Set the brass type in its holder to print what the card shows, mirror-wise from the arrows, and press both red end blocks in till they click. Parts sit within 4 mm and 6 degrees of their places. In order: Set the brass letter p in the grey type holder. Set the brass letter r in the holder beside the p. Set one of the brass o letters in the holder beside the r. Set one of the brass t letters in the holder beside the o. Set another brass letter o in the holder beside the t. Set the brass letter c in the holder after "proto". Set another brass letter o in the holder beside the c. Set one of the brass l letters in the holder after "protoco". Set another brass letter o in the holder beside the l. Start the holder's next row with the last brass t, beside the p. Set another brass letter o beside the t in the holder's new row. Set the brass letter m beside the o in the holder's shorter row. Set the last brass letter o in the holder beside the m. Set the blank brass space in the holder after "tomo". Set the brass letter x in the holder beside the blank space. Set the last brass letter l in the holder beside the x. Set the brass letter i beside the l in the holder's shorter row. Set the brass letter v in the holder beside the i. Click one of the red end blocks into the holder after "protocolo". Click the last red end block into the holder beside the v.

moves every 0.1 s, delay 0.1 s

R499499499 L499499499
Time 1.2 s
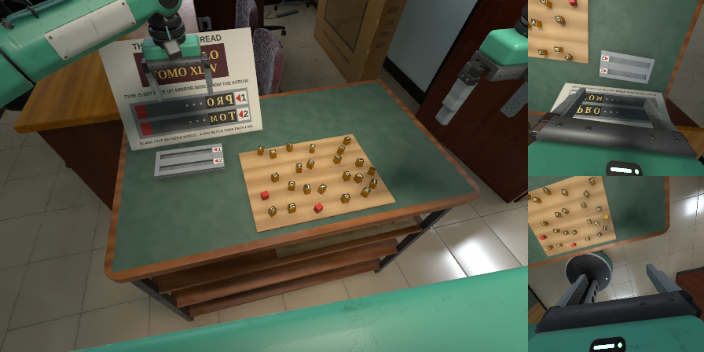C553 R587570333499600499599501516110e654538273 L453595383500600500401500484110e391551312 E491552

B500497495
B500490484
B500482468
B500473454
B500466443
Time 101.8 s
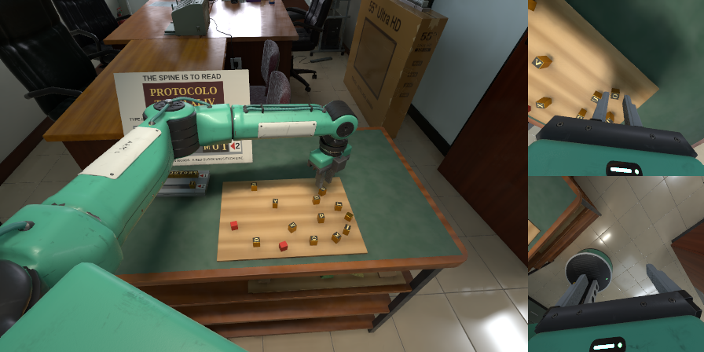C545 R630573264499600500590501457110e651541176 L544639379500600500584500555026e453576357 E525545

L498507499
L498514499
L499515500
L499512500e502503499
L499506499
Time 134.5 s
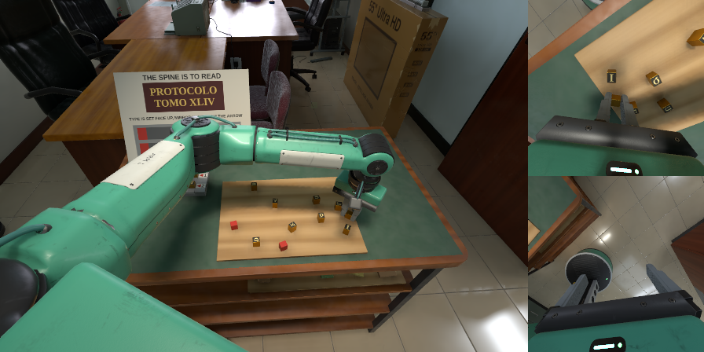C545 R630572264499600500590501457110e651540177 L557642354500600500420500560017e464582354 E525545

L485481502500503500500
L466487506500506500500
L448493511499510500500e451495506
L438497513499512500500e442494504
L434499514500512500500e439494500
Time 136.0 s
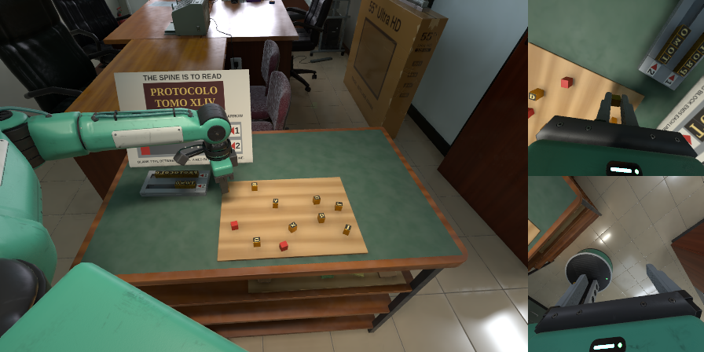C545 R630573264499600500590501457110e652541177 L464637375500600500472500596017e380570335 E525545

L434500514500513500500
L435500514500512501500
L438499513500512501500
L443499512500511500500
L460499508500508500500
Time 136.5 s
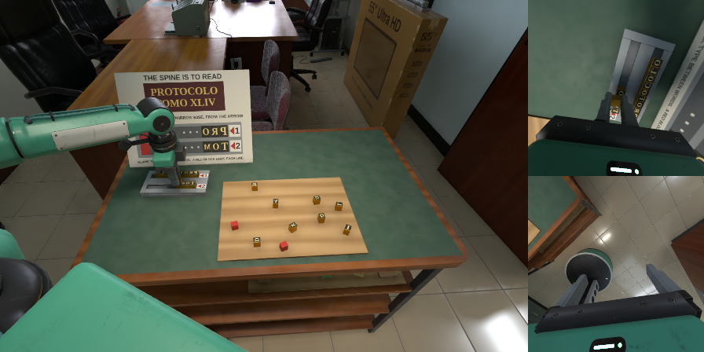C545 R630573264499600500590501457110e652541177 L432638382500600500493500600017e366566321 E525545

L479499503500504500500
L492499501
hold
hold
hold
hold
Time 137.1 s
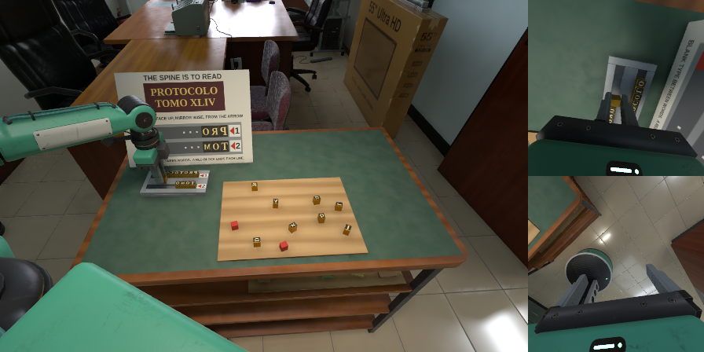C545 R630573264499600500590501457110e652541177 L424638384500600499498501600017e363564315 E525545

hold
L502499498
hold
hold
hold
L509507499501501499500
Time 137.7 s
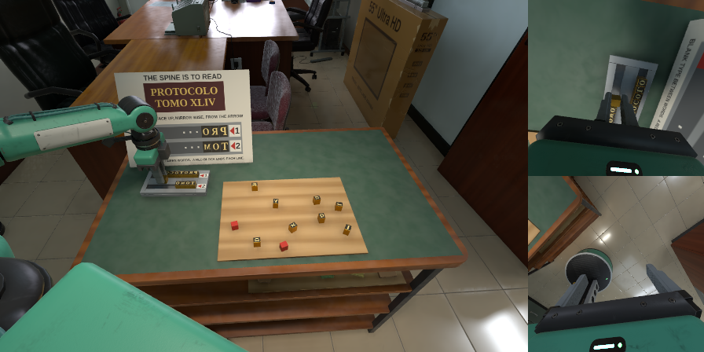C545 R630573264499600500590501457110e652541177 L424638383500600499498501600017e363564316 E525545

L517513499501502498500
L513513499
L504510500
L501508499
L501506499
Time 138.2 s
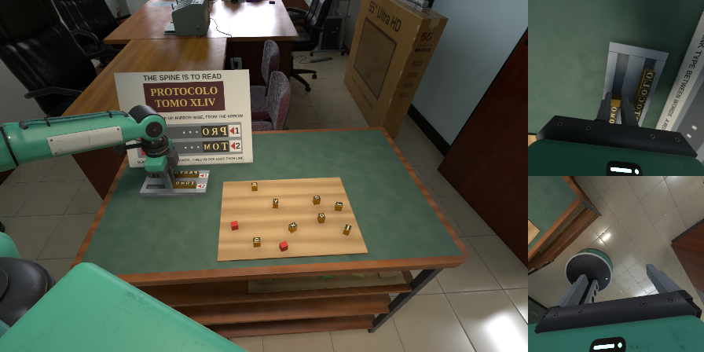C545 R630573264499600500590501457110e652541177 L429645383502600500500500600017e365567318 E525545

L501503499
hold
L500500499
hold
L500500499500500500510
L500500499500500500509
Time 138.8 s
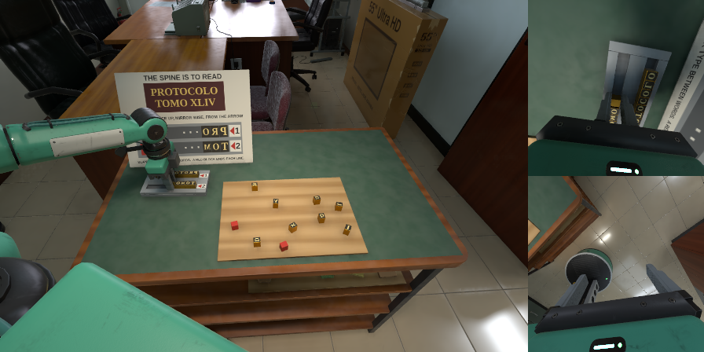C545 R630573264499600500590501457110e652541177 L430646383501600500500500600027e365567319 E525545

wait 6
L499499500
hold
hold
hold
L500492499
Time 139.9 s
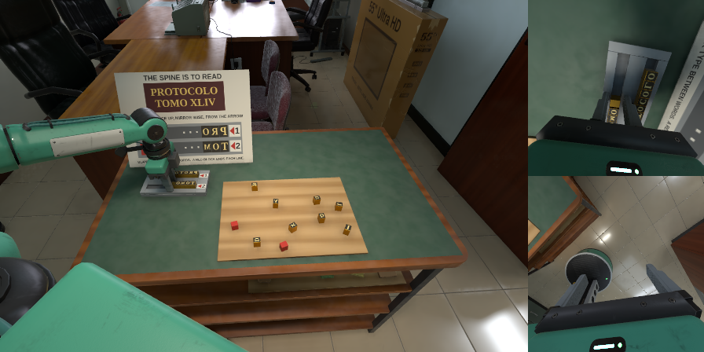C545 R630573264499600500590501457110e652541177 L429646383502600500500500600026e365567319 E525545

L501486499
L505484497500497500500
L512485494500491500500
L528490487500480500500e507498510
L544495481500471500500
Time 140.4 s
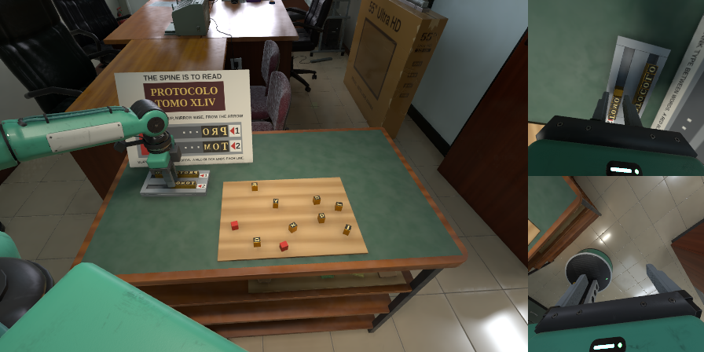C545 R631572264499600500590501457110e652541177 L436639381502600500484500599026e366566320 E525545

L553497478500465501500
L555500476500462501500
L556500475500461500500
L556500475500460499500
L556500475500460500500e537509530
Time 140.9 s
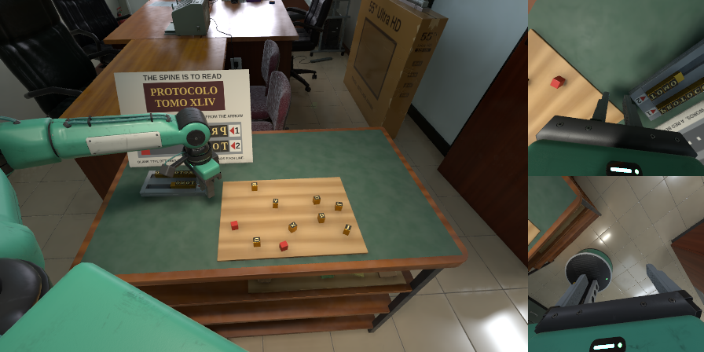C545 R630572264499600500590501457110e652541177 L463638369500600501428499570026e376570331 E525545

L556500475500461500500
L557499475500461500500
L556500476500461499500
L556500475500461499500
L554500476500461499500e553512520
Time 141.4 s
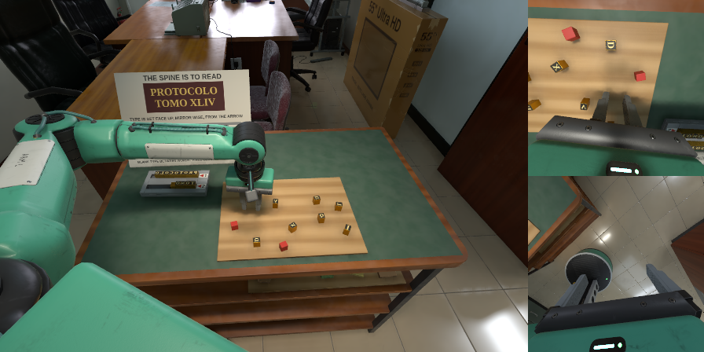C545 R630573264499600500590501457110e652541177 L497639354499600500400499495026e405579349 E525545

L553499477500462499500
L548499479500466499500
L532500485500477500500
L517500491500487500500
L505499496
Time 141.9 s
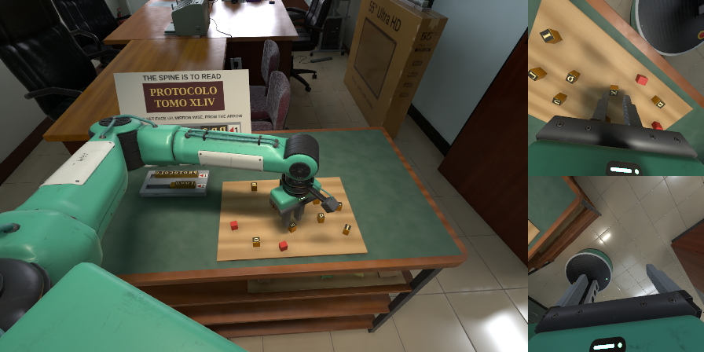C545 R630573264499600500590501457110e651541177 L518639345499600500415499447026e425583354 E525545

L500499499500499499500
hold
hold
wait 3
L498500500
hold
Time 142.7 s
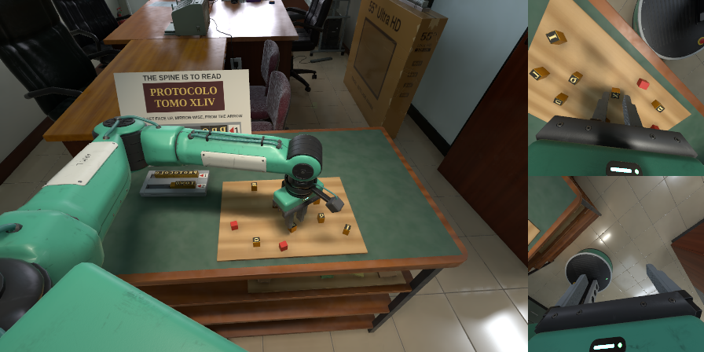C545 R630573264499600500590501457110e652541177 L519639345500600500417500445026e426584354 E525545

hold
hold
L500507498500499500500
L501515498
L501516499
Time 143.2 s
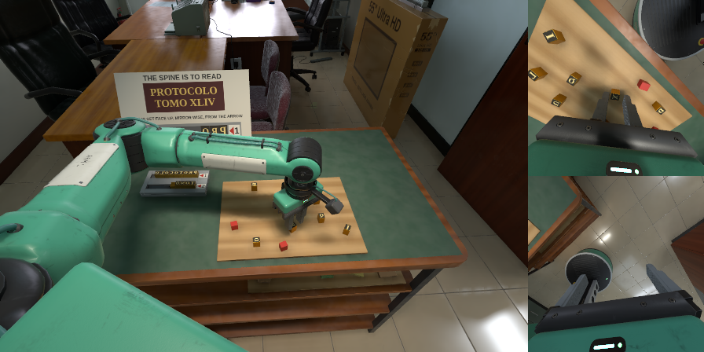C545 R630573264499600500590501457110e652541177 L519641345500600500417499444026e427585354 E525545

L500512499
L499506499
hold
L499499500
L499499500500500500486
hold
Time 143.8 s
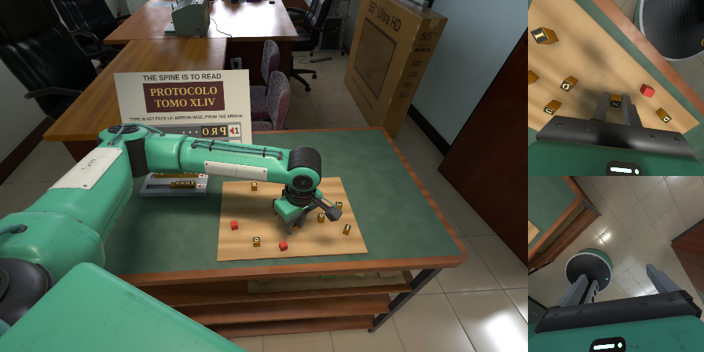C545 R630573264499600500590501457110e652541177 L520646345500600500417499444026e427588353 E525545

hold
hold
hold
L499499499500500499493
hold
L499499500500500500504
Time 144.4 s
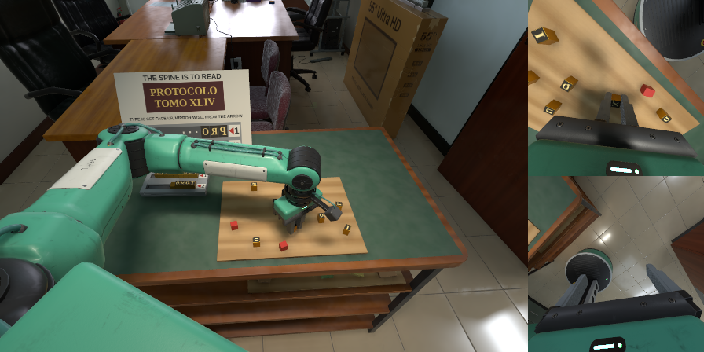C545 R630573264499600500590501457110e652541177 L520646344500600500417500444017e427588353 E525545

hold
hold
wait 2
L499491499
L498482500e500489503
L493479502500503500500
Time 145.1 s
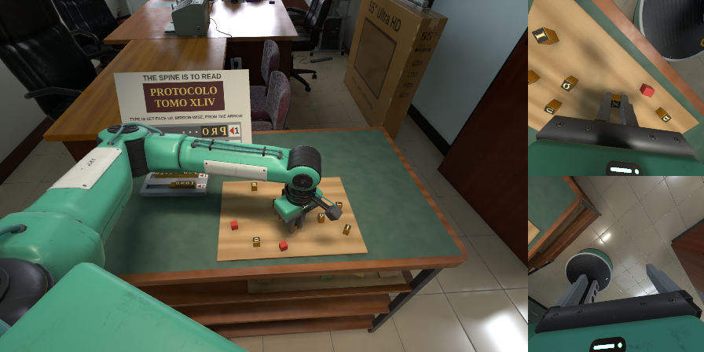C545 R630573264499600500590501457110e652541176 L520643344500600500417500444017e427585354 E525545

L485481505500509500500
L468487511500520500500
L450493518500529500500
L441498522500535500500
L438500523499538500500e444484479
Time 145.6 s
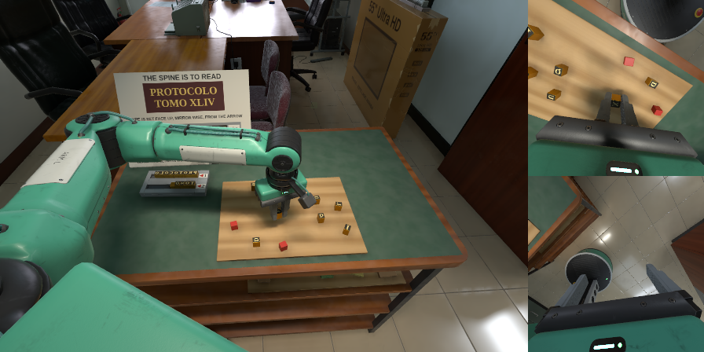C545 R630573264499600500590501457110e651541177 L506636350500600500405500470017e412580352 E525545

L437500523499538500500e446483475
L438500523500538500500e449485472
L437500523500539500500
L437500523500539501500
L438500523500539501500
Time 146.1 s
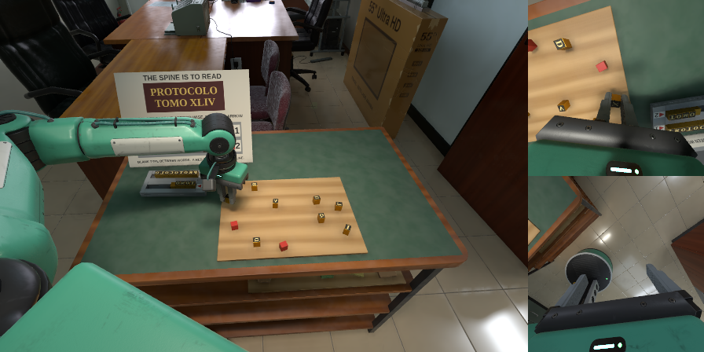C545 R630573264499600500590501457110e652541177 L469637364501600499412501548017e378570333 E525545

L438500524500539500500
L438500523500539500500
L438500523500539501500
L441499522500537500500
L447499520500534500500
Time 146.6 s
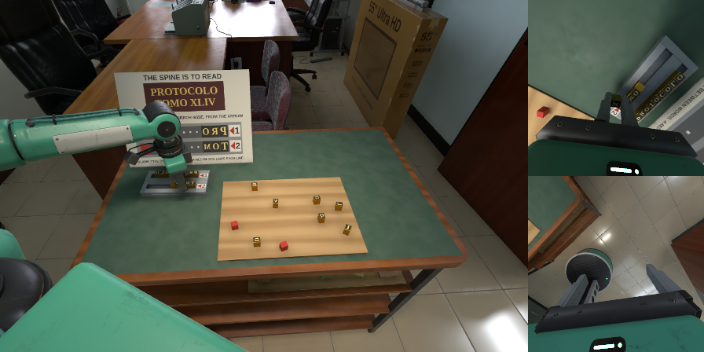C545 R630572264499600500590501457110e652541177 L435637378500600499468501595017e364565317 E525545

L463500513501524500500
L481499507501513500500
L492499503
hold
L500499499
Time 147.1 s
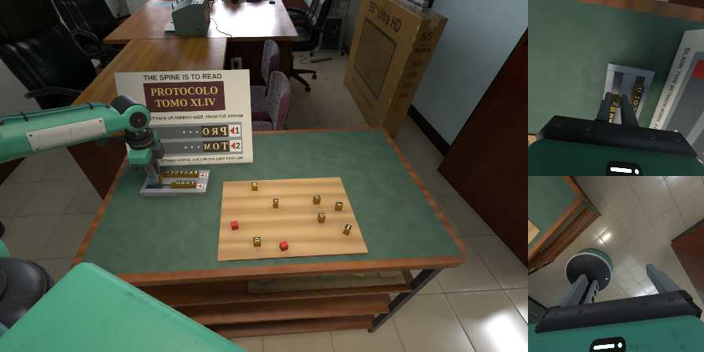C545 R630572264499600500590501457110e652541177 L420638383500600500499500600017e361564313 E525545

hold
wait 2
L501498499
L502498498
hold
hold
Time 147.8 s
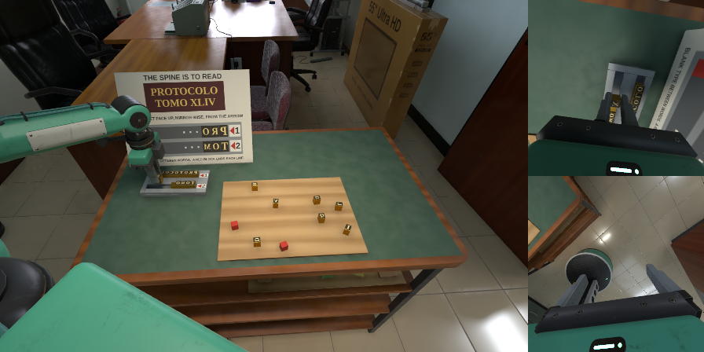C545 R630572264499600500590501457110e652541177 L421637383500600500499500600017e361564313 E525545

hold
L509506500500501500500
L516513500500501499500
L512514499
L505511499
L501508499501500500500
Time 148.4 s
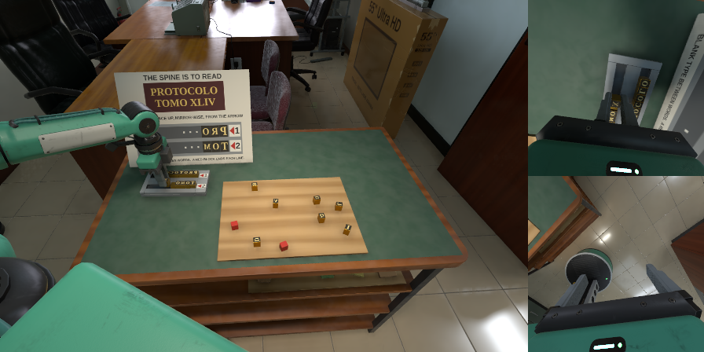C545 R630573264499600500590501457110e652541177 L425643383501600500499500600017e363566316 E525545

L500506499
L501503499
hold
L500500499
hold
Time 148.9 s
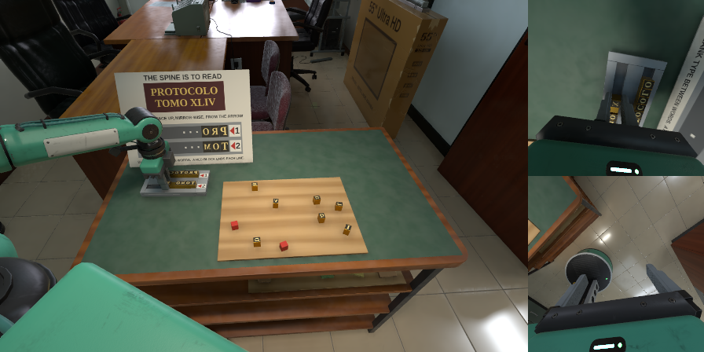C545 R630573264499600500590501457110e652541177 L426645383501600501499499600017e364566317 E525545

L500500499500500500510
L500500499500500500509
hold
hold
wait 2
L500492499
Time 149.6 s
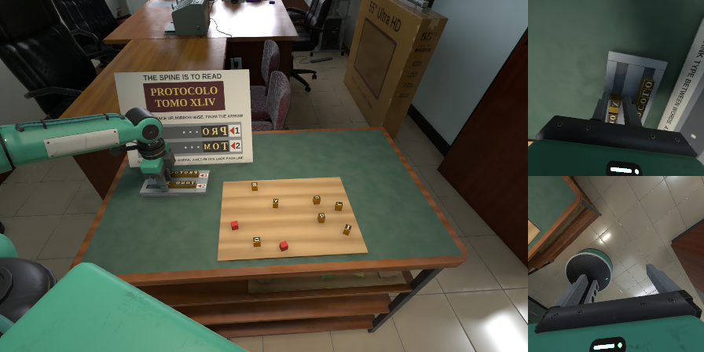C545 R630572264499600500590501457110e652541177 L426645383501600500499500600026e364566317 E525545

L501486499e500495501
L506484499500502500500
L514485498500506500500
L531490494500513500500
L548495492500519500500
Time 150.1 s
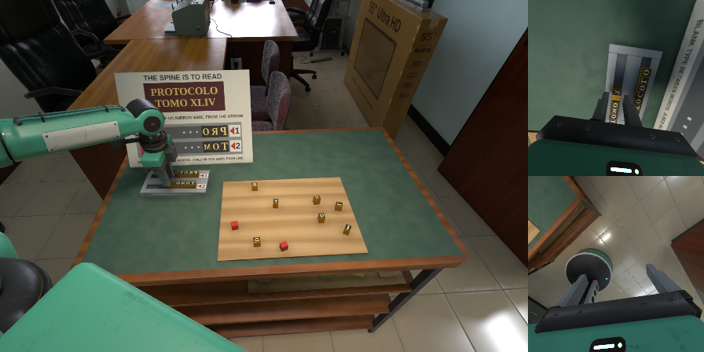C545 R631573264499600500590501457110e652541177 L433639382501600500510500600026e366566320 E525545

L558498491500522500500
L561499491500524500500e533508534
L562500490500525500500e536507534
L562499490500524500500e539508533
L562500490500524500500e543509532
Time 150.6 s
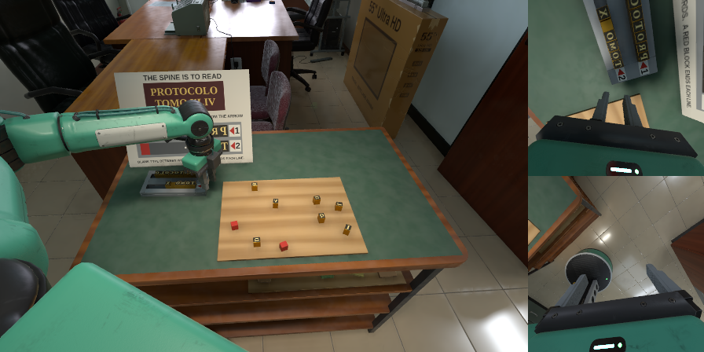C545 R630572264499600500590501457110e652541177 L467638377500600500553500585026e383570337 E525545

L562500490500525500500e545507530
L562499490500524499500
L562499490500524499500
L561500490500525500500
L562500490500525500500
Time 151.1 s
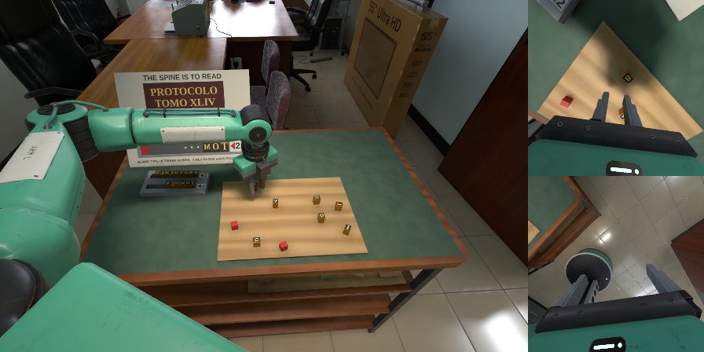C545 R630573264499600500590501457110e652541177 L498638372500600500583500555026e405574349 E525545

L562500491500524500500e559502516
L562500491500524499500
L561499490501524499500
L561499490501524499500
L559499491500524499500
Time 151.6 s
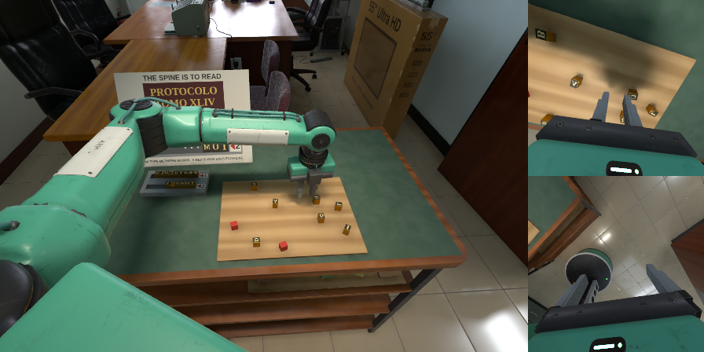C545 R630573264499600500590501457110e652541176 L536639367500600500600500506026e444576357 E525545

L552500492500521499500e553499497
L536499494501514499500
L518499497501508499500
L506499499
hold
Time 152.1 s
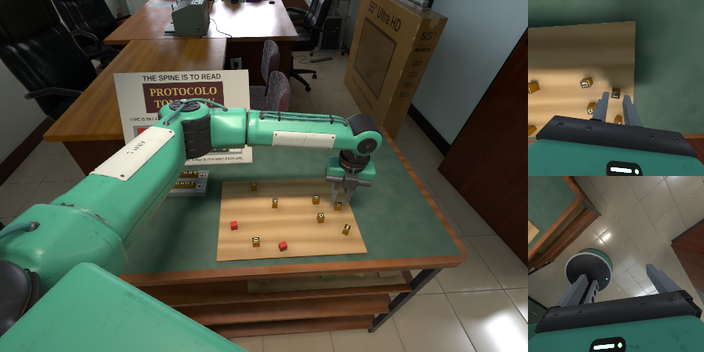C545 R630573264499600500590501457110e651541177 L553639364500600500598500482026e460576356 E525545

L499499500500500500500
hold
L499499499
hold
hold
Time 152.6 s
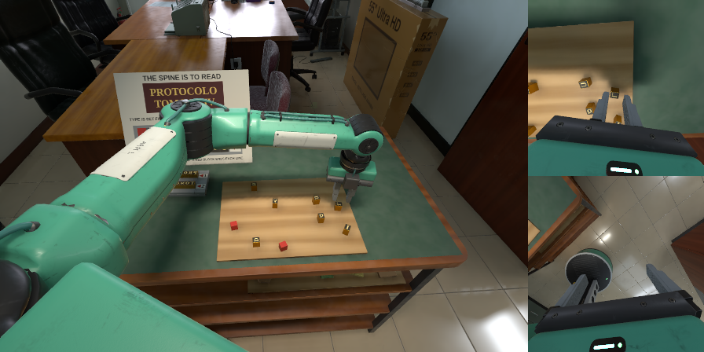C545 R630573264499600500590501457110e651541176 L554639364500600500598500482026e461576356 E525545

L497499500
hold
L498499500
hold
hold
L499508500500498500500
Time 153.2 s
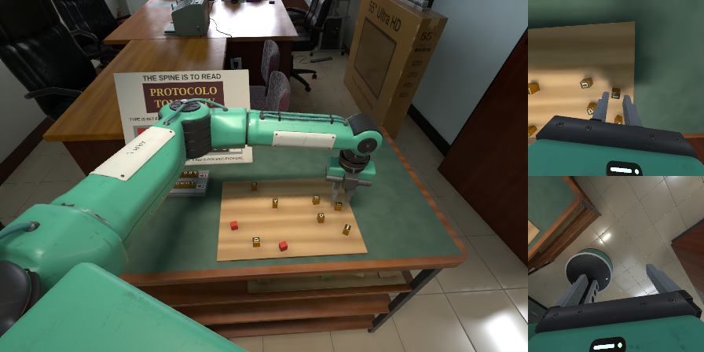C545 R630573264499600500590501457110e651541176 L553639364500600500598500482026e460576356 E525545

L499515501500497500500
L499516501
L499512500
L499506499
hold
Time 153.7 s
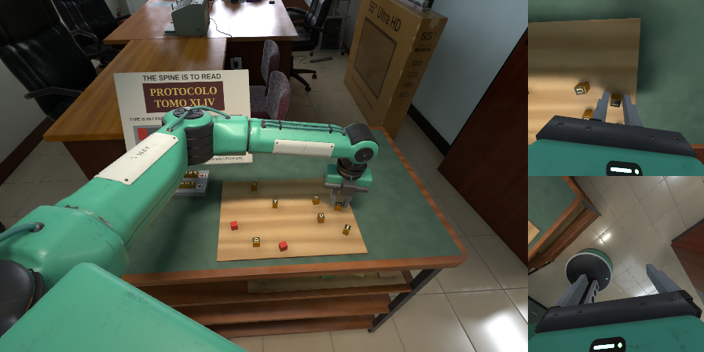C545 R630573264499600500590501457110e651541176 L553646365500600500599500485026e461579355 E525545

hold
L498499500500500500486
hold
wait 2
L499499499500500499493
hold
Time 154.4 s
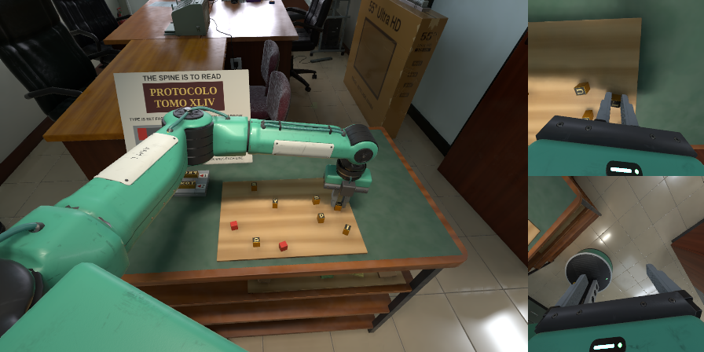C545 R630573264499600500590501457110e651541176 L553646365500600500599500485018e461580355 E525545

L499499500500500500504
hold
hold
L499499499
hold
hold
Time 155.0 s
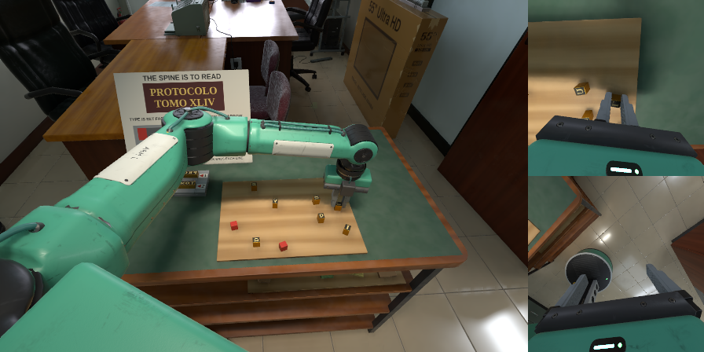C545 R630573264499600500590501457110e651541176 L553646365500600500599500485017e461580355 E525545

L499490500
L498481500
L493478500500498500500
L484481501500494500500
L465487504500488500500e468492505
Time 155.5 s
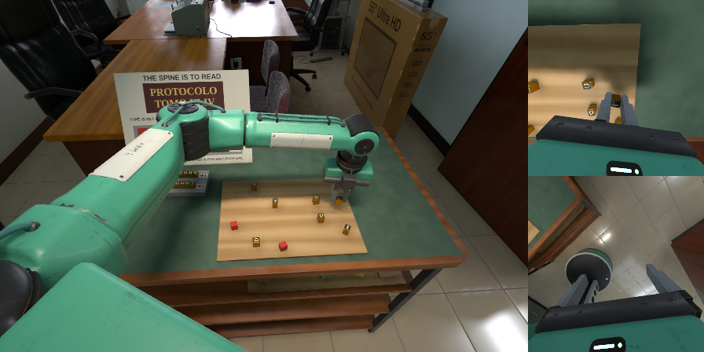C545 R630573264499600500590501457110e651541177 L550638365500600500599500489017e457576357 E525545

L447494507500482500500e451495504
L436497509500477500500e442498501
L433499508499476500500e439500496
L433500508499476500500e437500491
L432500508500476500500e438498487
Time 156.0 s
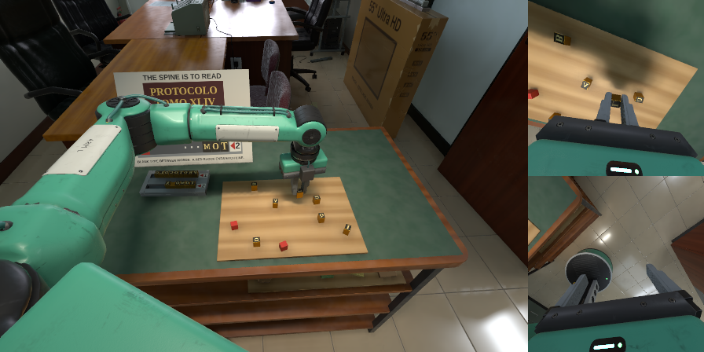C545 R630573264499600500590501457110e652541176 L517637370501600500595499530017e424574356 E525545

L431501508500476501500e440498483
L432500509499476501500e444497480
L433500509499476500500e445494476
L432500508500475500500e448493473
L432500508500475501500e452492471
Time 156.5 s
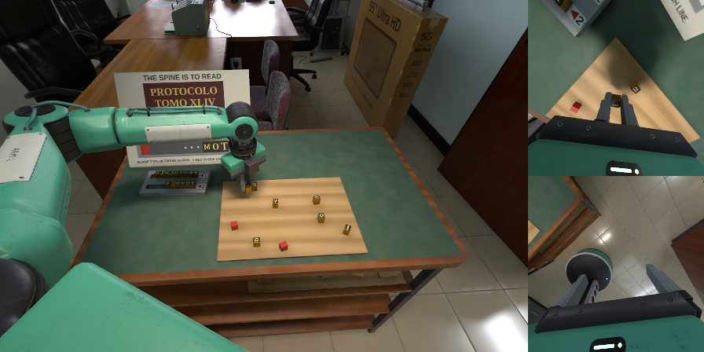C545 R630573264499600500590501457110e652541176 L480637375501600500571499570017e392571343 E525545

L433500508500476501500
L434500508500476500500
L433499508500476500500
L433499508500476501500
L433500508500476501500
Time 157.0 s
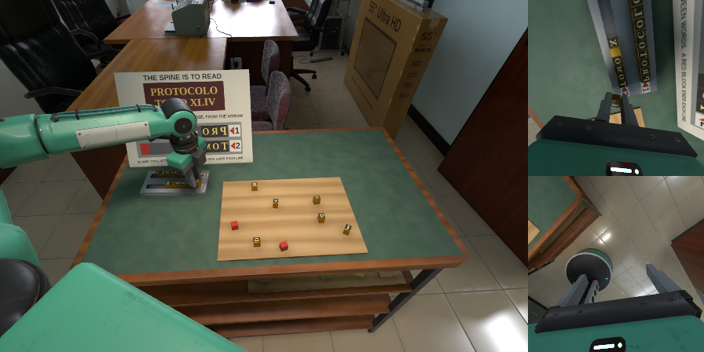C545 R630572264499600500590501457110e652541177 L443637380500600500531500595017e369567324 E525545

L436500508500477500500
L443499507501480500500
L460499505501486500500
L478499502500492501500
L492499501
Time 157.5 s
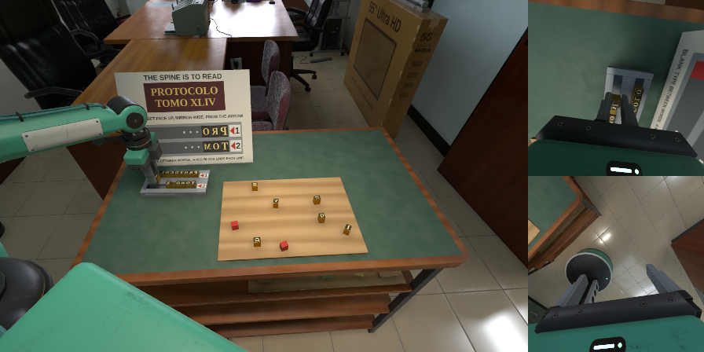C545 R631572264499600500590501457110e652541177 L417638383500600500500500600017e360563312 E525545

L498499500
L500499499500500500500
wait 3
L501499499
L502499498
hold
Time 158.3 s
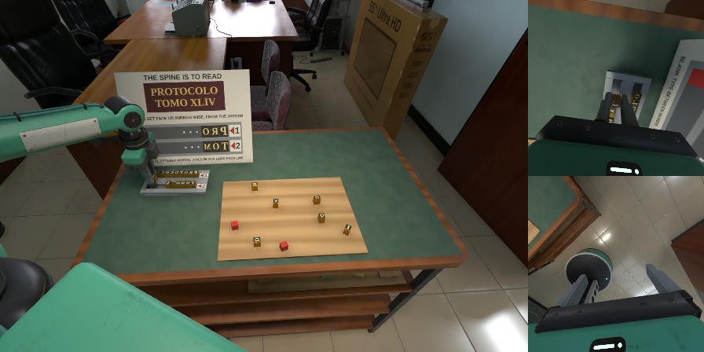C545 R630572264499600500590501457110e652541177 L417638384500600500499500600017e360563312 E525545

hold
hold
L509506500
L516513500500500499500
L513513499
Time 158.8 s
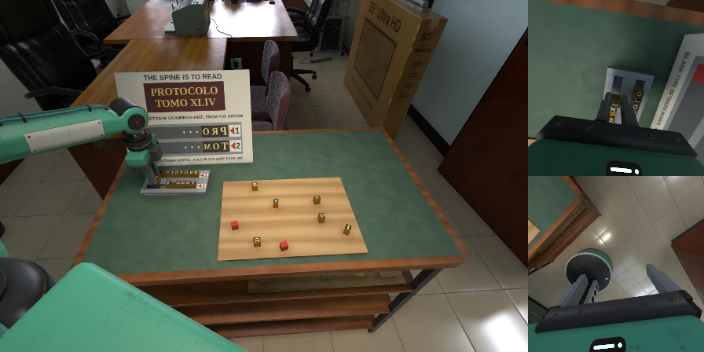C545 R631572264499600500590501457110e652541177 L421641384500600500499500600017e362564314 E525545

L505510499
L502508498
L501507499
L501504500
hold
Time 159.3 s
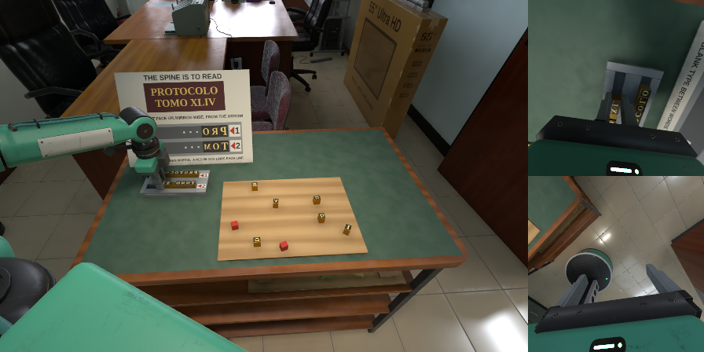C545 R630572264499600500590501457110e652541177 L422645383501600500499500600018e363565315 E525545

hold
L500500499500500500510
L500500499500500500509
hold
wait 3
L500492499
